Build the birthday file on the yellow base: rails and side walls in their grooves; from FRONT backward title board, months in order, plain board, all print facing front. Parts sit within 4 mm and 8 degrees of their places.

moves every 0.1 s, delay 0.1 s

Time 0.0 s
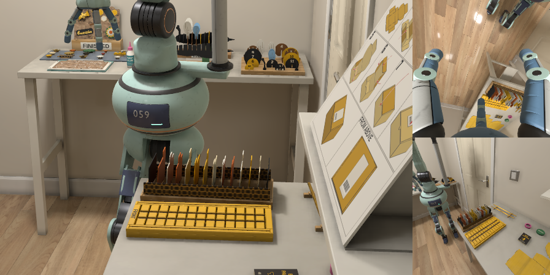C520 R423594712500600500598500479142t500418647i571541647m429541647e453500788

hold
B503501503
B512504511
B525508522
B537512532
B547516541
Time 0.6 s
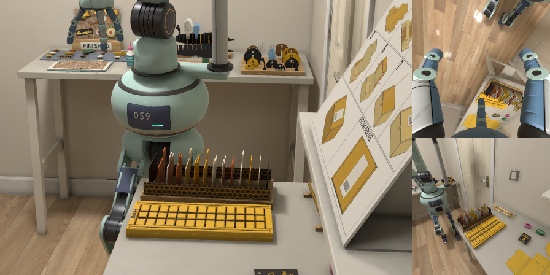C520 R427594704500600499599500484142t500418647i571541647m429541647e454500783

B554519548
B558521552
B559522552
B559522552
B555520550
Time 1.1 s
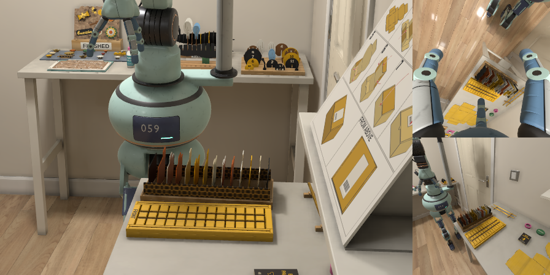C520 R450594668500600500600500502142t500418647i571541647m429541647e462500752

B550518545
B541514537
B530510527
B518506517
hold
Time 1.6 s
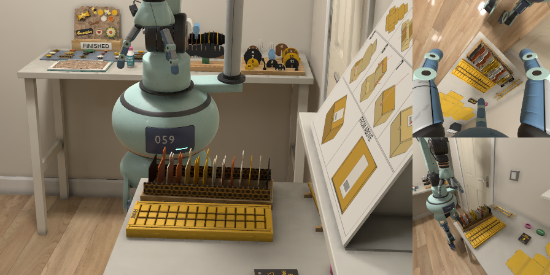C520 R472594645500600500599500516142t500418647i571541647m429541647e472500728

hold
hold
hold
hold
hold
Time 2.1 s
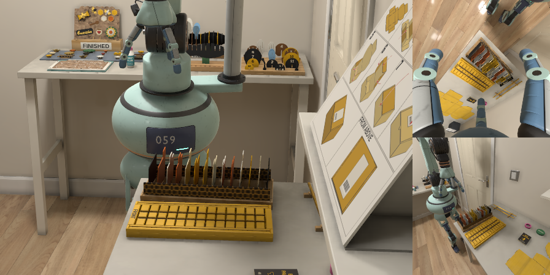C520 R472594645500600500599500517142t500418647i571541647m429541647e473500727

hold
hold
hold
hold
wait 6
R501500500500501500500t500501500i499500500m501500500
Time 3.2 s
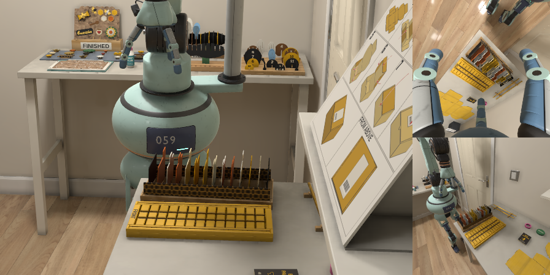C520 R472594645500600500599500517142t500418647i571541647m429541647e473500727

R504502498500504500500t500512500i490494500m510494500
R508505496500508500500
R515509493500515500500t500510499i491495499m509495499
R522512491500522500500t500507499i491495499m509495499
R528516488500528500500t500506500i490495500m510495500
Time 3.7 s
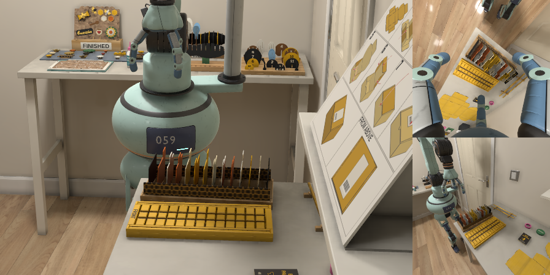C520 R477597643500600500600500499122t500431647i559534647m441534647e473500724

R530518487500531500500t500506500i490494500m510494500
R533519486500533500500t500506500i489494500m511494500
R533519486499533499500t500507500i490494500m510494500
R533519486499533499500t500508500i490494500m510494500
R532518486500533499500t500508500i490494496m510494496
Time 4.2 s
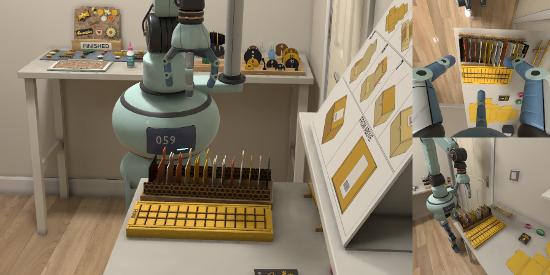C520 R495607636499600500583500444091t500441646i544526647m456526647e476503712

R532518486500533499500t500509500i490494492m510494492
R532518486499533500500t500509500i488493487m512493487
R532519486499533500500t500511497i490494490m510494490
R532519486500533499500t500512493i490494494m510494494
R533519486500533499500t500512489i491495498m509495498
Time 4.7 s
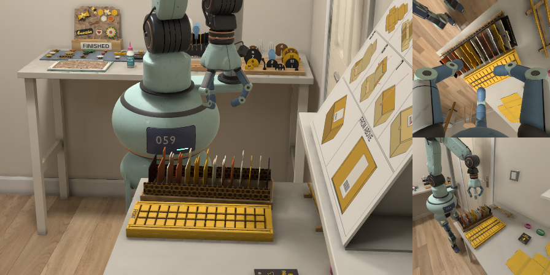C520 R512617629499600500535500406055t500457645i527516634m473516634e483508699

R533519486499533499500t500512489i495497499m505497499
R532518486499533500500t500510493i495497500m505497500
R532518486500534500500t500507497i495497500m505497500
R532518486500533499500t500506499i496498500m504498500
R532519486499533499500t500505500
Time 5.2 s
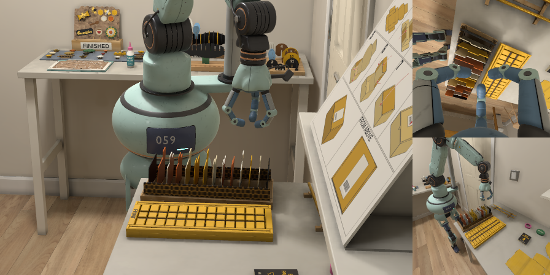C520 R530627622499600501473500404030t500473633i518510633m482510633e493517687

R533519486499533500500t500505500
R533519486499533500500t500503499i498499499m502499499
R533518486499533499500t500506497i493496495m507496495
R532518486499532499500t500501499i498499499m502499499
R531518486500532499500t500505498i494497497m506497497
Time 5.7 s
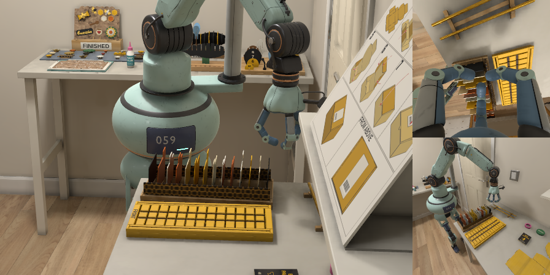C520 R550638614500600500419500442016t500481631i513507630m487507630e507532676

R532520486500533500500t500500502i504502503m496502503
R532525487499532500500
R529531488499529499500
R521539491499521499500
R512544494499513500500
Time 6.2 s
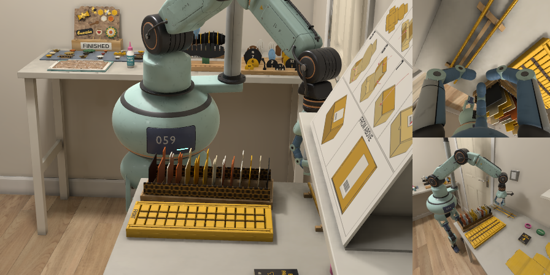C520 R565652608500600500401500490021t500481633i516509633m484509633e516547670

R505536497500506500500
R502526499
R500513500499500499500
hold
hold
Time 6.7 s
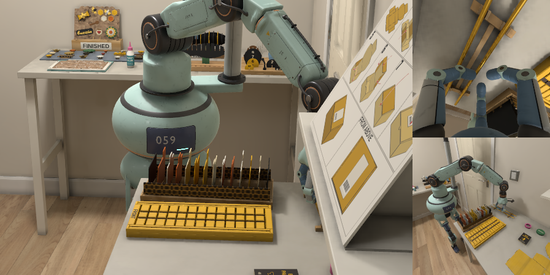C520 R567666607500600500400500498022t500481633i516509633m484509633e521559666

hold
R501505500
R502510501
R502512501
R501512501
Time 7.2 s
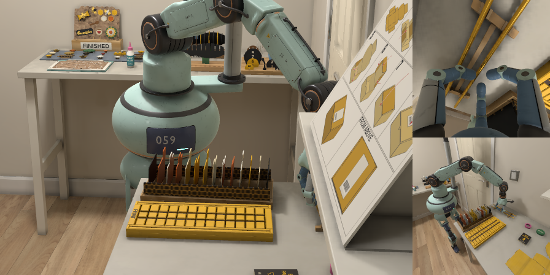C520 R568669607500600500400500498022t500481633i516509633m484509633e521560666

R501511501
R500508500500501500500
R500505500
hold
hold
Rt500506500i495497500m505497500
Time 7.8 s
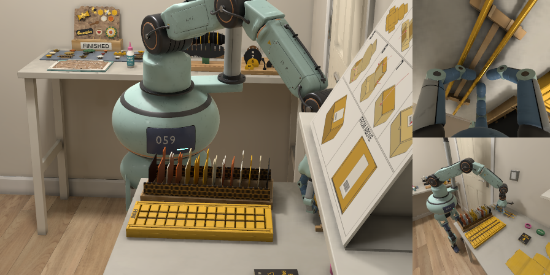C520 R568673608500600500400500498022t500481632i516509633m484509633e522563665

hold
hold
Rt500504500i495497499m505497499
R500500500t500499500i495497499m505497499
hold
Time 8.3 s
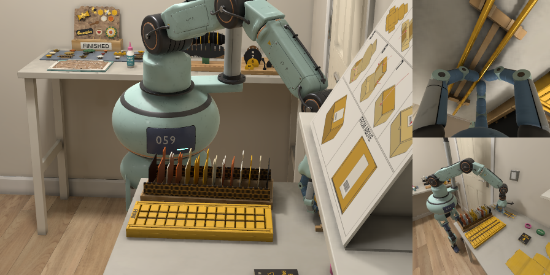C520 R568673608500600500400500498009t500487633i511507633m489507633e522563665

Ri496497500m504497500
Ri496497500m504497500
Ri496497500m504497500
Rt500503498i497498497m503498497
Rt500504497i496497495m504497495
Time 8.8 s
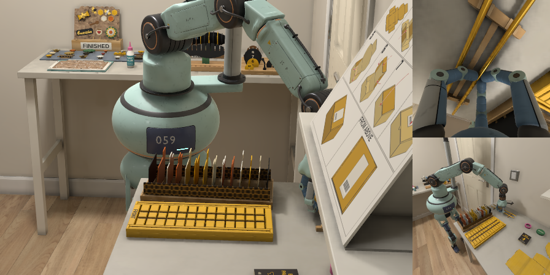C520 R568673608500600500400500498005t500485633i507504634m493504634e522563665

Rt500505497i495497495m505497495
R500495500t500505498
R500486500
R500472500500499500500
R499459500
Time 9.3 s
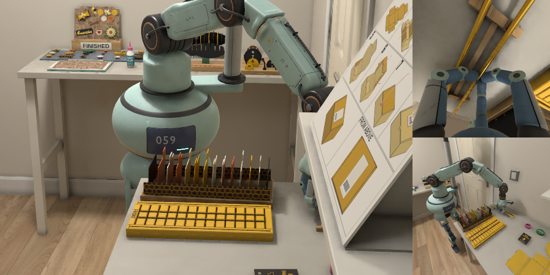C520 R568670608500600500400500498004t500486632i507505633m493505633e521561665

R492452498500495500500
R482452495500489501500
R469463490501481501500
R456481487501473500500
R449494485501468500500
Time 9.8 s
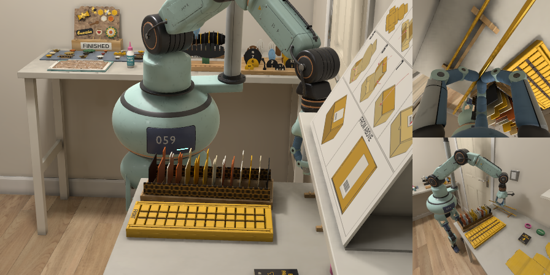C520 R560648605500600499402500481004t500486632i507505633m493505633e514546669

R446498484500466500500
R445500484500465500500
R446500484500465500500
R447500484500465501500
R447500484500465501500
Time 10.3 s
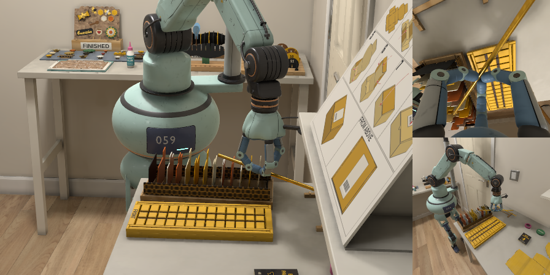C520 R529646595501600500436500423004t500486632i507505633m493505633e497540665

R446502484500465500500
R449506484500467500500
R456519486500472501500
R470535491500480501500
R485540495500489500500
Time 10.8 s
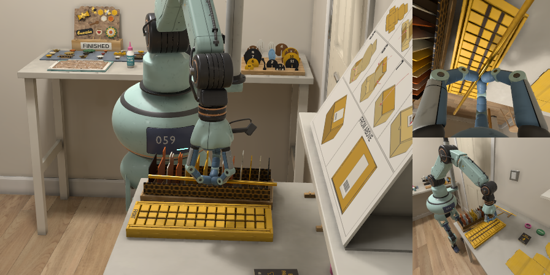C520 R503652586500600500488500401004t500486632i507505633m493505633e487545658

R494533498500495500500
R498519500
R500508501
R500502500
hold
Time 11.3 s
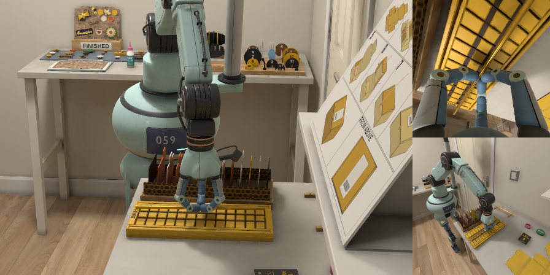C520 R500664585500600500496500400004t500486632i507505633m493505633e486551655

hold
R501505500499501500500
R501510499
R501511499
R500508499
R500504500
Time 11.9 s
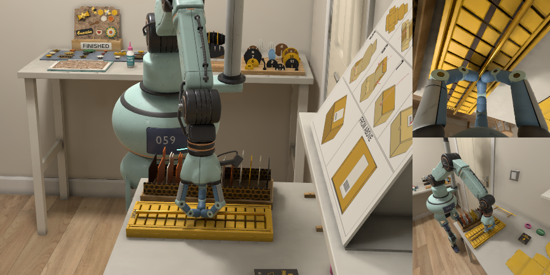C520 R501667585500600500495500400004t500486632i507505633m493505633e487553654

hold
hold
R500500500500501500500t500503499i496497497m504497497
Rt500500499i502500498m498500498
Rt500496500i507504499m492503499
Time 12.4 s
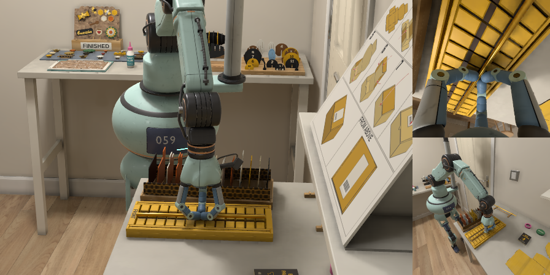C520 R501669585500600499494499400004t500486632i507505633m493505633e487553654

Rt500495500i509505500m490504500
Ri509504501m491504501
Ri505502501m496503501
Ri502501500
hold
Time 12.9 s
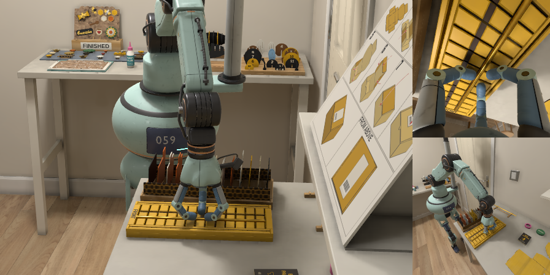C520 R501669585500600499494499400022t500481632i517509633m484510633e487553654

R500496500
R501487501
R508481503500504500500
R519482507500511500500
R532488511500517500500
R543494515500523500500
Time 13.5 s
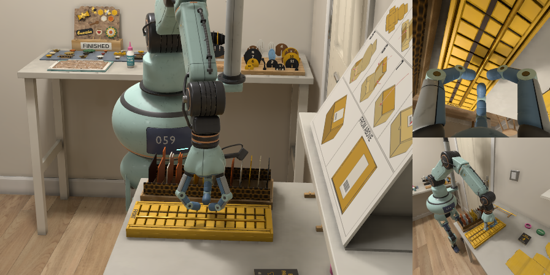C520 R506661587500600499483499401022t500481632i517510632m484510633e490548658

R547499516500526500500
R548500517500527500500
R548500517500527499500
R548500516500526499500
R549500517501527500500
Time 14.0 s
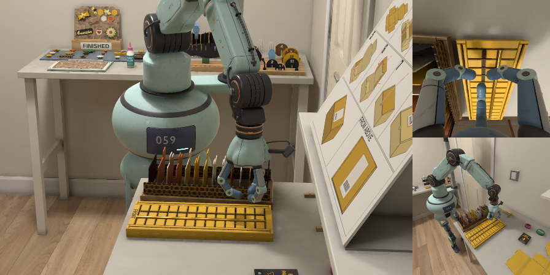C520 R532661597500600499439499421022t500481632i517510632m484510633e503547662

R549500517501527500500
R548500516500527499500
R548500516500527499500
R548500517500527500500
R549500517500527500500
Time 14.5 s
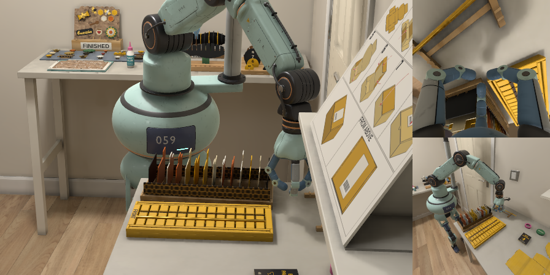C520 R558661607500600500408500460022t500481632i517510632m484510633e516551667

R545502515500525500500
R538506513500521499500
R526510509500515499500
R513515504500508500500
R505514502500503500500
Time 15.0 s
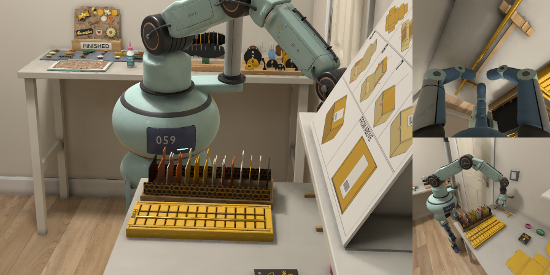C520 R577663614500600500400500495022t500481632i517510632m484510633e525557670

R501507500
hold
hold
hold
R501507500
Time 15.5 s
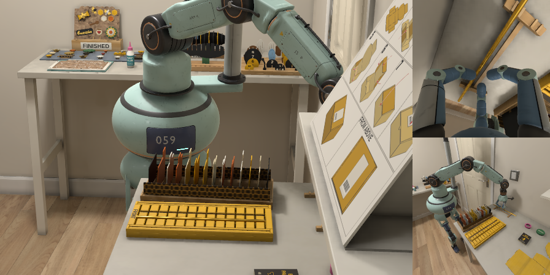C520 R578666614500600500400500498022t500481632i517510632m484510633e526560669

R501514501499499499500
R501515501
R500512500
hold
R500502500
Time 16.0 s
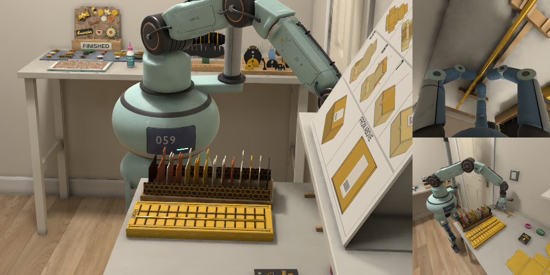C520 R578672614501600499400500497022t500481632i517510632m484510633e527563669

hold
hold
Rt500505500i496498500m504497500
hold
Rt500505500i496498500m504497500
Rt500504500i496497500m505497500
